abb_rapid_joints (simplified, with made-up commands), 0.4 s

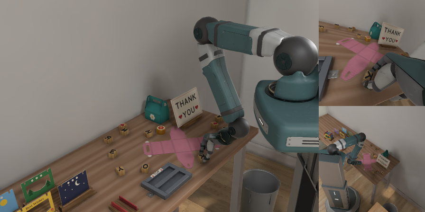R joints 48 82 133 -76 33, 293 -211 23, 35 10 -93, 28 -96 0, 16, tips 16 25 124, 15 67 125, 7 44 63. Torso joints 829. Base. Camera 347 900 811, 9 -89 -45, -100 -9 -3
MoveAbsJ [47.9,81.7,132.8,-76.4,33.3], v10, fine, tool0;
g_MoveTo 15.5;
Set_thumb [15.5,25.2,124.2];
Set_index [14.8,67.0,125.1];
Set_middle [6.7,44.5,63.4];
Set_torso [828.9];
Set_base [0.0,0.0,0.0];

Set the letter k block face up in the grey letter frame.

MoveAbsJ [47.8,80.9,133.1,-75.3,31.2], v20, fine, tool0;
g_MoveTo 0.1;
Set_thumb [15.4,33.5,122.5];
Set_index [15.8,58.8,123.5];
Set_middle [6.5,43.6,68.9];
